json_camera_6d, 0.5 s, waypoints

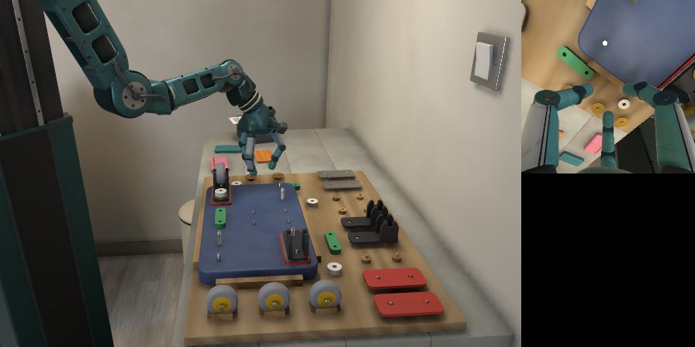R -6 -21 1152, 2 92 38, -98 9 -16, 50, tips 0 -34 152, 29 17 152, -29 17 152. Base. Camera 1323, -1 -92 -40
{"arm": {"position": [-0.006, -0.021, 1.152], "rotation": [0.179, 0.375, -0.910, -0.984, 0.087, -0.158], "gripper": 0.050, "thumb": [0.000, -0.034, 0.152], "index": [0.029, 0.017, 0.152], "middle": [-0.029, 0.017, 0.152]}, "base": [0.000, 0.000, 0.000]}

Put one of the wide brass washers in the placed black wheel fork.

{"arm": {"position": [-0.026, -0.030, 1.216], "rotation": [0.365, 0.364, -0.857, -0.931, 0.156, -0.330], "gripper": 0.050, "thumb": [0.000, -0.034, 0.152], "index": [0.029, 0.017, 0.152], "middle": [-0.028, 0.016, 0.152]}, "base": [0.001, 0.000, 0.001]}
